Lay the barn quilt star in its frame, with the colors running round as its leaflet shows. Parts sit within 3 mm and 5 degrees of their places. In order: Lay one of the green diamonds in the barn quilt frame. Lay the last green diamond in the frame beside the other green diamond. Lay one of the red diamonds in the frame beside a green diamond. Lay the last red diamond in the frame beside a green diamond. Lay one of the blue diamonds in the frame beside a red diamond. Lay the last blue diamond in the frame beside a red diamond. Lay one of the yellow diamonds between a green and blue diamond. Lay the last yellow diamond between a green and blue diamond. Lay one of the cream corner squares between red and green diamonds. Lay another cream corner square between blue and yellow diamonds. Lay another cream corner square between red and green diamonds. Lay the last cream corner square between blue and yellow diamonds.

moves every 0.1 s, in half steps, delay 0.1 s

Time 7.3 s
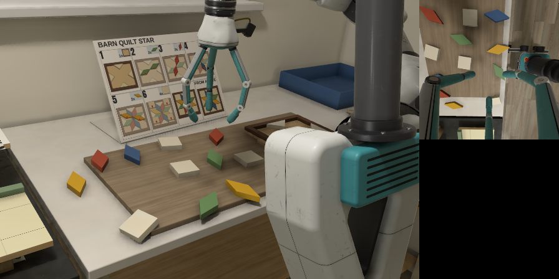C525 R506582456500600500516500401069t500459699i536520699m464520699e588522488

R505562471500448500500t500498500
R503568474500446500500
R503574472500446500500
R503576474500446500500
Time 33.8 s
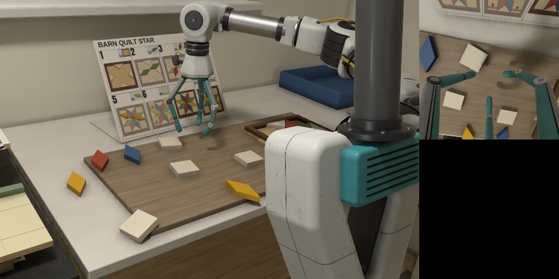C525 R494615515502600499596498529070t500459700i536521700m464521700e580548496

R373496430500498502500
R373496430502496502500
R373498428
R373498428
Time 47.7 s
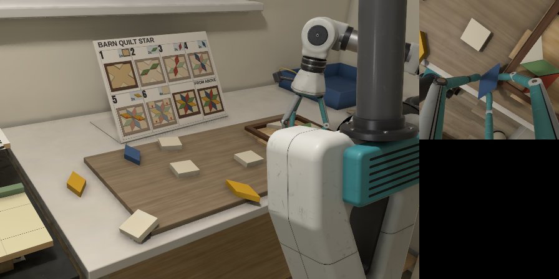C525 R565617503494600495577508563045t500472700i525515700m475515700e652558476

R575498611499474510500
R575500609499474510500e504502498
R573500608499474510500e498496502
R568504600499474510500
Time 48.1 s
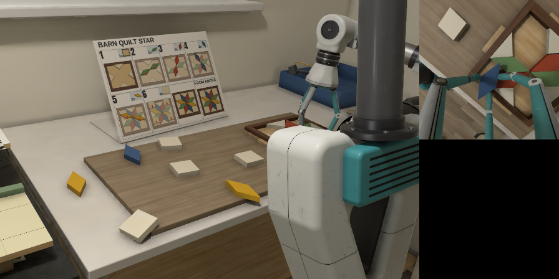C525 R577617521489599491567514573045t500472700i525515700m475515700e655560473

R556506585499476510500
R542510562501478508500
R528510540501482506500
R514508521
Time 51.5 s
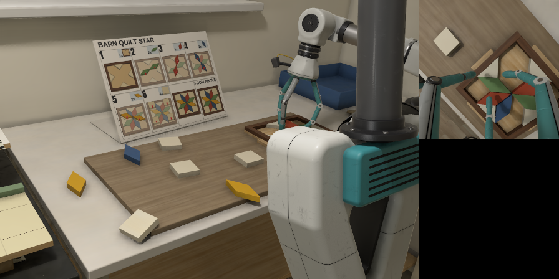C525 R561615530488599491560514579069t500459700i536521700m465521700e643556482

R353496452502514496500
R353496450502516496500
R353498450501516494500e393482540
R353498450502514496500
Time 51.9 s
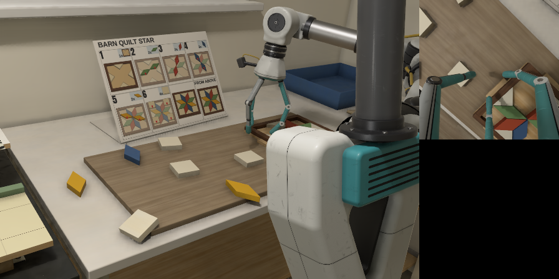C525 R538615523490599493567512574069t500459700i536521700m465521700e628553490

R353498450502514496500
R353498450504514496500
R355498450504514496500
R353496450504514496500e363484513
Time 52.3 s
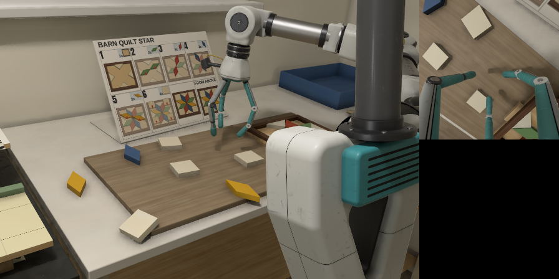C525 R515615516493600495573509568069t500459700i536521700m465521700e608550495

R353496450504514496500e360486505
R353496452504516496500e355486496
R353498452504516496500e354488486
R355498450504514496500e351496478
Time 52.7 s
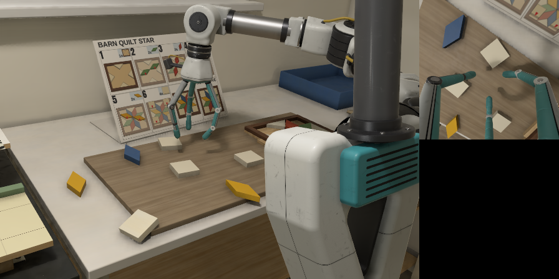C525 R491615508496600496578505562069t500459700i536521700m465521700e586547497

R357504449504514496500e354502470
R363510453504514496500e358504461
R380518459504514498500e374510460
R402524465504514498500
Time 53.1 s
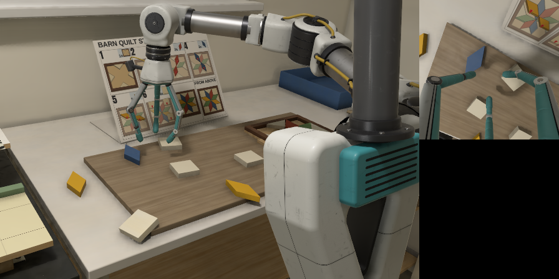C525 R469616501499600498583502556069t500459700i536521700m465521700e561546492

R433528474504512498500
R458528484
R481520492502506500500
hold
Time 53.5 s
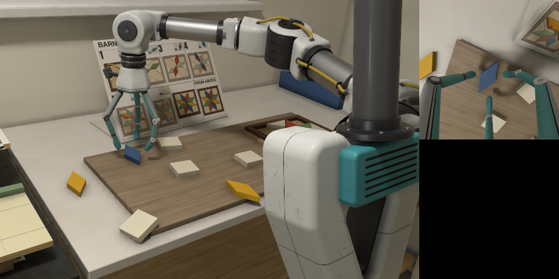C525 R458621497501600499586500551069t500459700i536521700m465521700e547548487

hold
hold
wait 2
R500510498t500503500i497498500m502498500
R500522498t500506500i496497500m504497500
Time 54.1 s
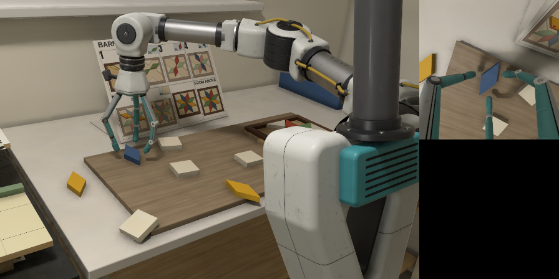C525 R458622497500600500587500550069t500459700i536521700m465521700e547549486

R502528498502500500500i495497500m504497500
R500522498t500506500i495497500m505498500
R500512498t500506500i495498500m505498500
Rt500506500i495497500m505497500
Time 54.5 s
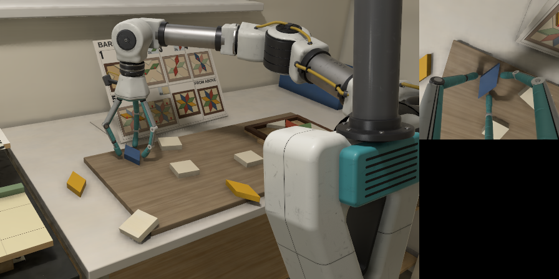C525 R458626497500600500587500550057t500466700i530517700m469518700e547551487

Rt500506500i495497500m504497500
Rt500506500i495497500m505497500
R502498496t500502499i499499499m501499499
Rt500504499i496497499m504497499
hold
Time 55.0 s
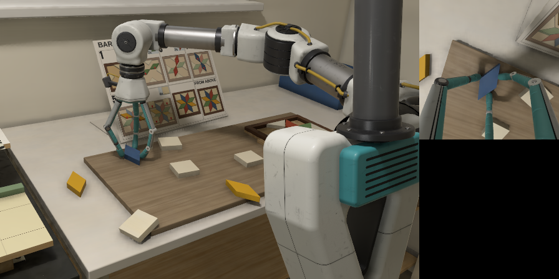C525 R458626497500600500587500550046t500472700i525515700m474516700e547551487

Rt500504499
hold
R500494498
R504480500500498500500
R510464503
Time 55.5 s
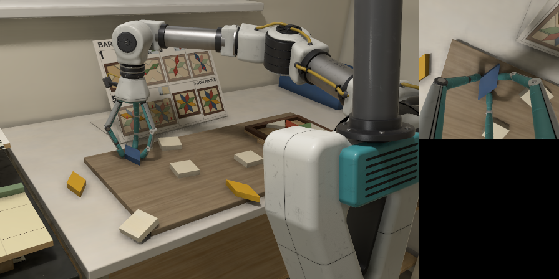C525 R458626497500600500587500550045t500472700i525515700m474515700e547551487

R529450511500494500500
R552446523500492500500
R580454539500488500500
R603468550500486498500
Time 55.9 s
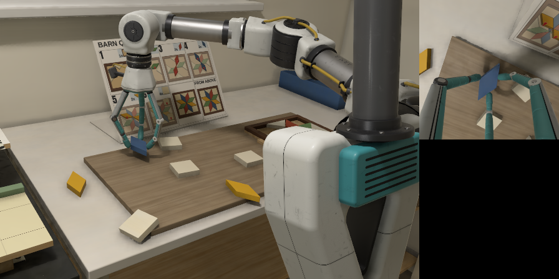C525 R463619500500600500585500552045t500472700i525515700m474515700e551548488

R618482559498484498500
R625490562498484498500
R628494562498484498500
R630496562500484498500
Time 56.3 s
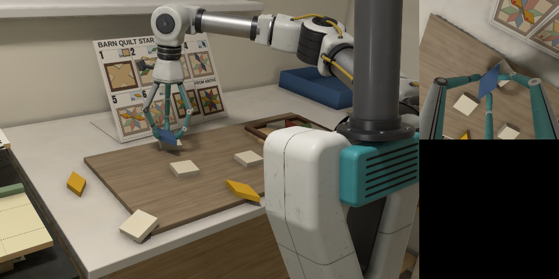C525 R481617510500600500580500560045t500472700i525515700m474515700e567547494

R630498562500484498500e612504513
R631498564500486498500e607504508
R631498564500486498500e605508504
R631498564500484498500e602508498
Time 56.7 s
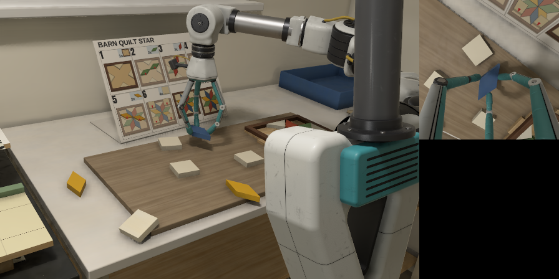C525 R500617519501600500576500566045t500472700i525515700m474515700e586547497

R631498564500484498500
R631496564498484498500
R630496562498484498500
R631498564498484496500
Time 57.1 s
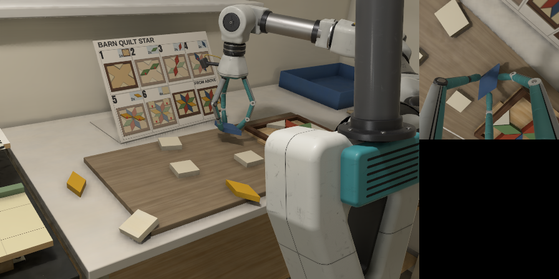C525 R523616531501600499569500573045t500472700i525515700m474515700e603548496

R629498564500484496500
R629498564500486498500
R626498560500486498500
R622502559500486498500e557508483
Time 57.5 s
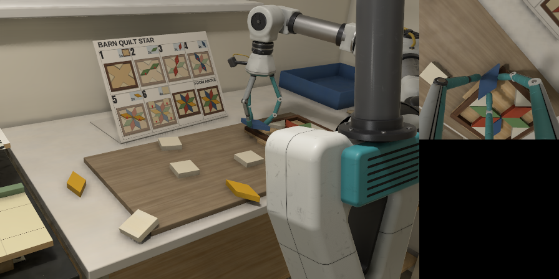C525 R544617542502600499562500578045t500472700i525515700m474515700e615550494

R607506550500484498500e547506483
R586510542500484498500i497498499m503496499
R559510529500486498500
R536512517
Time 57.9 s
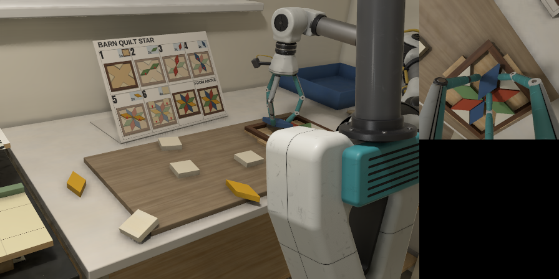C525 R561618551503600498555500583045t500472700i525515700m474515700e624551491

hold
R506502499502498500500
hold
hold
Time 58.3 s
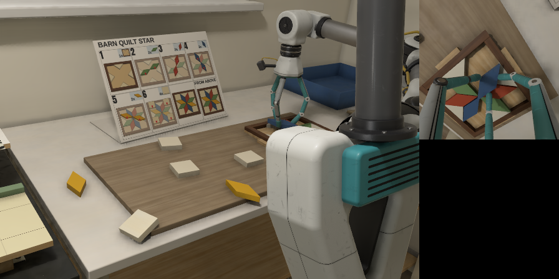C525 R564620552503600498553500585045t500472700i525515700m474515700e626552491

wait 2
R500502498498500500500
R500508498496498502500
R500510498
R498510496i498497499
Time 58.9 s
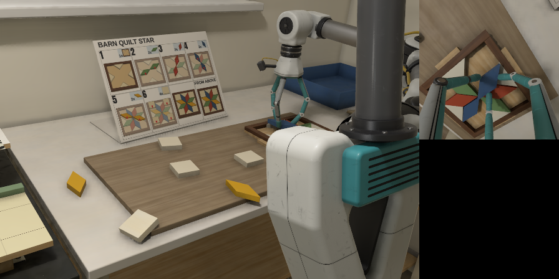C525 R564620552503600498553500585045t500472700i524515700m474515700e626552491

R500504496
R502502498
hold
hold
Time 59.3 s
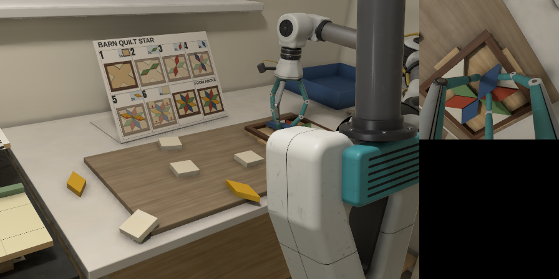C525 R564622552502600497552501585045t500472700i525514699m474515700e626553491

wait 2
R500498496t500502500i499499500m502499500
R500500496t500501500i500500501m500500501
Rt500499500i501500500m499500500
Rt500498500i501501500m498500500
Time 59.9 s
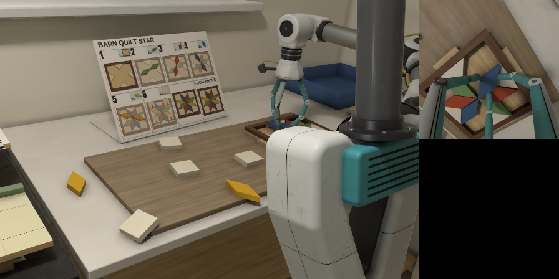C525 R564622553502600497552501585046t500472700i525515700m474515700e626553491

Rt500497499i502501499m497501499
R498496496t500497500i503502500
R497484492t500492500i507504500m492505500
R495470486t500490500i509505500m492505500
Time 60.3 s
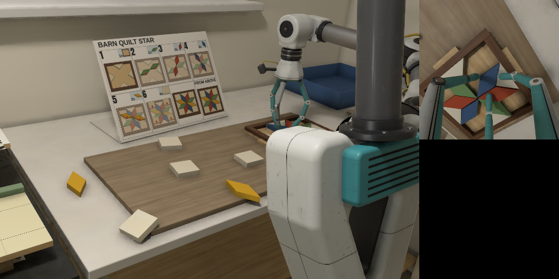C525 R564623552502600497552501585052t500468699i527516699m471516699e626553491

R487460465502502500500m495503500
R476458442502504500500
R465466411502506500500i501500500
R455474388500508500500
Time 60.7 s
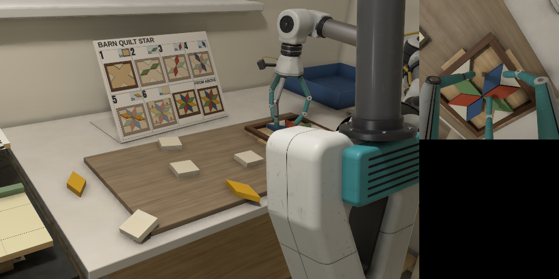C525 R563618548502600498553501585070t500458699i536521699m464521699e628552490

R447484370500508500500
R445492363500508500500e521500490
R442496359500508502500e515498493
R444498357500508502500e508494495
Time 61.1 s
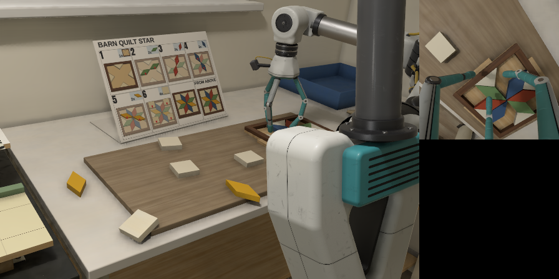C525 R555615530502600499556500583070t500458699i536521699m464521699e631551488

R444496357498508502500
R444496357498508500500
R442498357498508500500
R442498357498508500500
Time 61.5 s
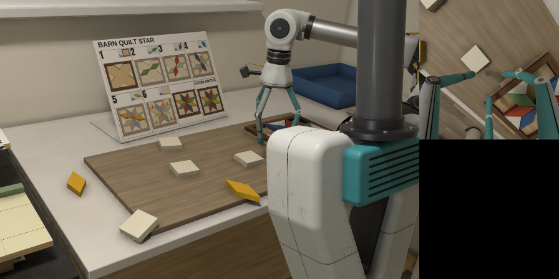C525 R546615508501600500560500580070t500458699i536521699m464521699e631550488

R444498357500508502500e461484514
R444498357500508502500
R446502360500508502500
R447508366498508502500
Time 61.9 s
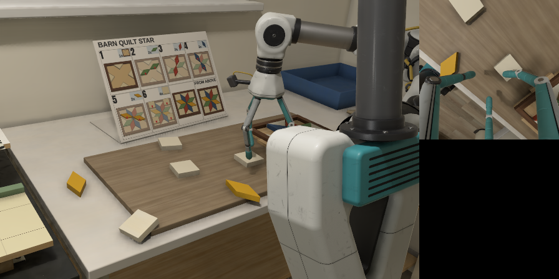C525 R537615485501600500563499577070t500458699i536521699m464521699e625547490

R455518384498508502500
R463526403500508500500
R473530432500506500500e457500512
R484528457
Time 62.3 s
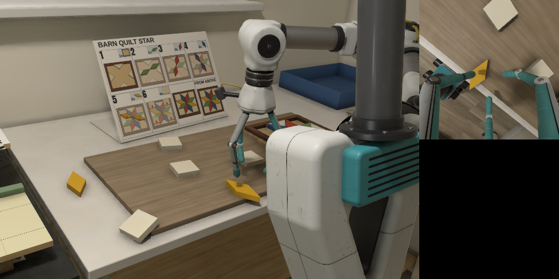C525 R530618466500600500567500574070t500458699i536521699m464521699e613545493

R492518479498502502500
R497508490
hold
hold
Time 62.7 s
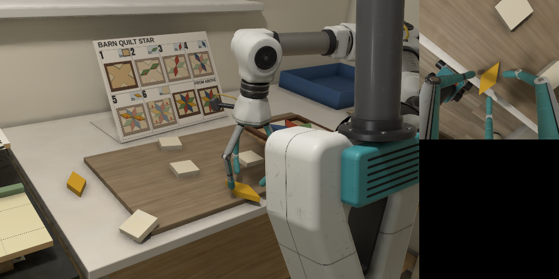C525 R528621461500600500568500573070t500458699i536521699m464521699e609546494

hold
R500514498t500503500i498499500m502499500
R500526498502500500500t500505500i496498500m504497500
R500532498t500505500i496498500
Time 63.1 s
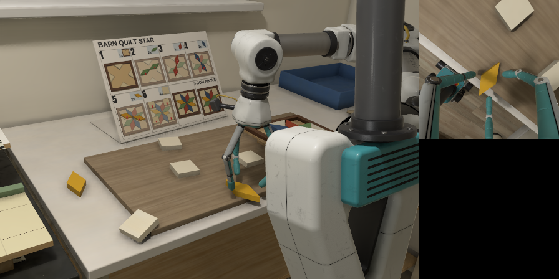C525 R528622461500600500568501573067t500460700i535520699m465520699e610546494

R500524498t500505500i496498500m504498500
Rt500505500i496498500m504498500
R500504498t500505500i496498500m504498500
Rt500505500i496497500m504498500
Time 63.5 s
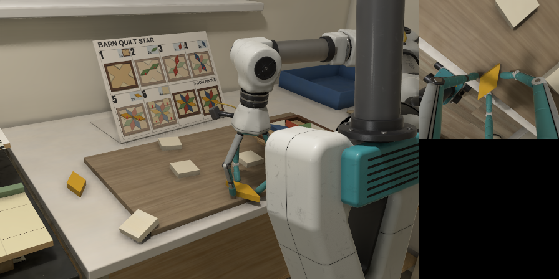C525 R528626461500600500568500573055t500467700i530517699m470517700e609548495

Rt500505500i496497500m504498500
Rt500505500i496497500m504497500
Rt500501500i495498500m504497500
Rt500503499i497498499m503498499
Ri497498499m503498499
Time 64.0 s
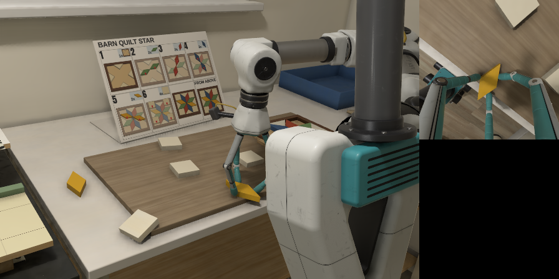C525 R528627461500600500568500573046t500472700i526515700m474515700e609548495

R500488500t500504499i499498499
R502472504500498500500
R508456519500492500500i498498499
R518448540498482500500
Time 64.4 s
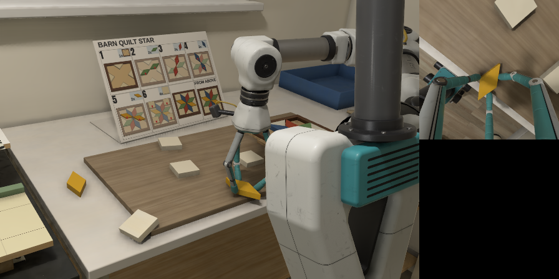C525 R528625461500600500568500573045t500472699i525515699m475515700e610548495

R531450567498472500500
R541462596498464500500e580510478
R551474616496460500500e584514474
R557486629496458500500
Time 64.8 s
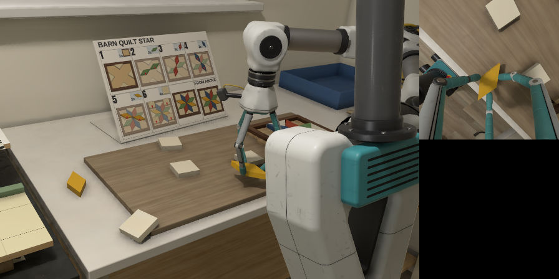C525 R533618473499600499556501583045t500472699i525515699m475515700e618547493

R559492635498456500500
R559498637498456500500
R560498639498456502500
R560498639498456502500
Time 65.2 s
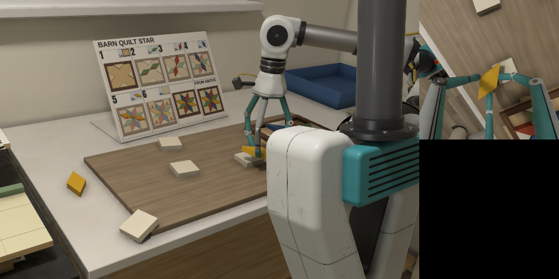C525 R542617495499600496535504594045t500472699i525515699m475515700e629550489

R560498639500456502500i499498500m502497499
R559498637500456502500e508506497
R559500635500456502500e502504500
R557500633500456502500e490500505
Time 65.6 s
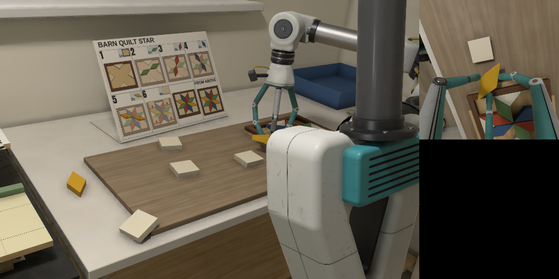C525 R551617517499600494511506599045t500472699i526515699m475515699e634553487

R554504621500456502500
R544508602500456502500
R533514575500462502500
R521514548500470502500
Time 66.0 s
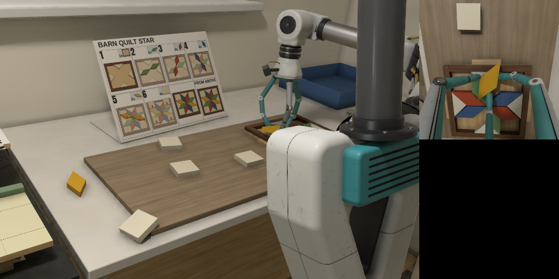C525 R558618535499600493490507599045t500472699i526515699m475515699e632553488

R512510525500480502500
hold
R500500502502496500500
hold
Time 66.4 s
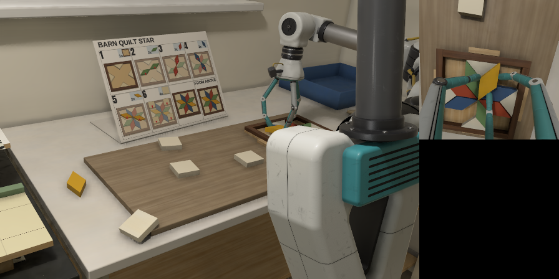C525 R561620542499600492476507597045t500472699i526515699m475515699e630554489

hold
hold
R502498498500502500500
R502500498498502500500
R502504498
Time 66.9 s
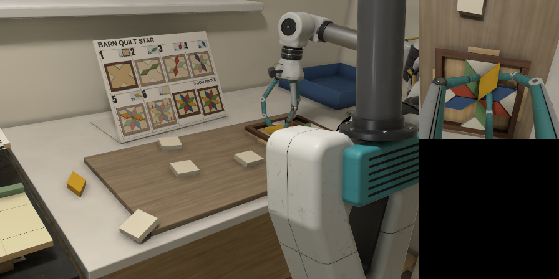C525 R561620542499600493476507597045t500472699i526515699m475515699e630554489

R502508498
R504508500
R506504499
R506500499
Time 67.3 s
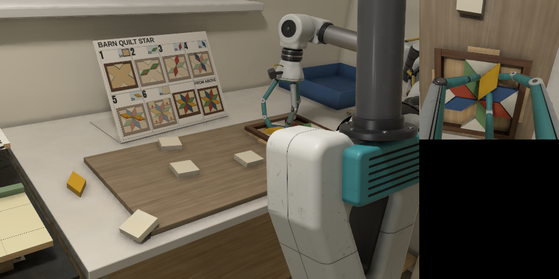C525 R561622542499600492477508597045t500472699i526515699m475515699e630555489

R506496499
R504496500
R504496498502502500500
R501498494510500497500
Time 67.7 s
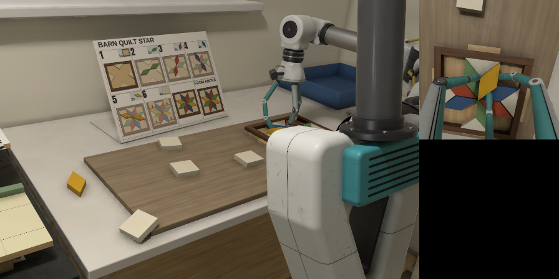C525 R562622542499600492477508597045t500472699i526515699m475515699e631555489

R499498490518500496500
R497498490518500496500
hold
hold
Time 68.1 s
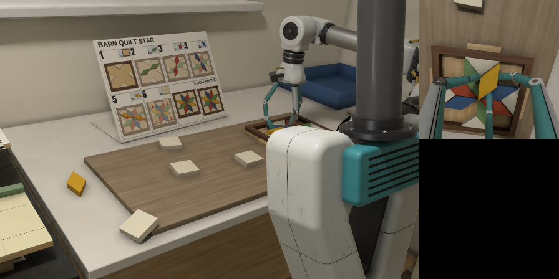C525 R563622542500600499477501597045t500472699i526515699m475515699e633555488

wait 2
R500496496
hold
Rt500502500m501498500
R500498496t500501500i500499500m500499500
